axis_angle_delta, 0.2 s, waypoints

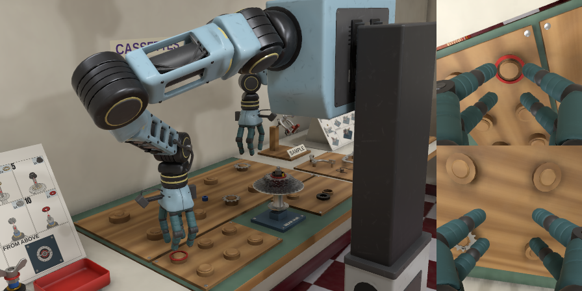R 472 -244 120, -1 1 -100, -24 97 1, 47, tips 19 -32 131, 19 32 131, -19 31 131, -19 -31 131. L 282 269 54, 0 0 -100, 94 -34 0, 25, tips 19 21 131, 19 -21 131, -19 -21 131, -19 21 131. Base. Camera -427 887 530, 66 -71 -27, -74 -67 -4

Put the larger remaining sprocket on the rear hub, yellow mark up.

right position: 5.5 -4.1 -2.4; rotation: -0.10 -0.12 -0.99 3.1; gripper: 4.7; thumb: 0.0 0.0 0.0; index: 0.0 0.0 0.0; middle: 0.0 0.0 0.0; ring: 0.0 0.0 0.0
left position: 0.0 0.1 0.0; rotation: 0.12 -0.08 -0.99 0.5; gripper: 2.6; thumb: 0.0 0.0 0.0; index: 0.0 0.0 0.0; middle: 0.0 0.0 0.0; ring: 0.0 0.0 0.0
base: 0.0 0.0 0.0
